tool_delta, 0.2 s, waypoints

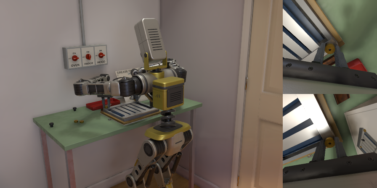R -60 591 1979, 0 100 0, -43 0 90, 26. L -270 592 1815, 0 100 0, -98 0 21, 26. Base. Camera 652, -1 27 96, 100 3 0

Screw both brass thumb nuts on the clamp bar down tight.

R500500500500500500494 L500500500500500499494 B500500500
